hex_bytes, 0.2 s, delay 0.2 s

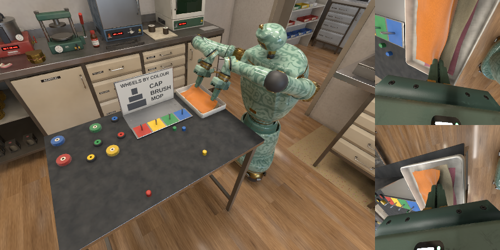R 74 635 1044, -35 91 -23, 76 42 50, 2. L 164 634 902, -35 91 -24, 76 42 50, 2. Base. Camera 691, 1 68 73, 100 -2 0

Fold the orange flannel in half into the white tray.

7FD861828800800800FFF808859825800800800FFF800800800
